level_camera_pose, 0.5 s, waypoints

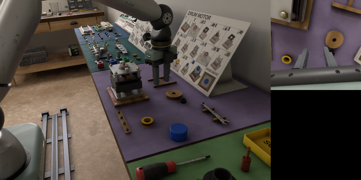R 72 348 737, -1 100 0, 80 1 60, 38. Camera 442, -3 46 89, 100 7 0
R518587434499600500580501560038

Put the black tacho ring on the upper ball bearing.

R538598432500600500579500561038
